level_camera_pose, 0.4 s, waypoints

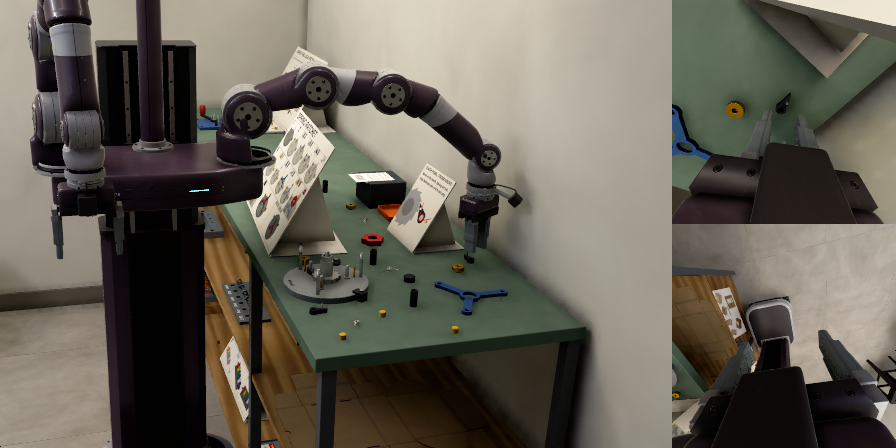R -429 583 1434, 0 100 0, -95 0 -30, 94. L 361 711 1862, 1 100 0, 70 -1 71, 33. Base. Camera 756, 1 34 94, 100 -4 0
R393646608500600500405500470094 L590678716501600500570499571033 B500500500

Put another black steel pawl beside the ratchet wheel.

L589686714501600500572500570033
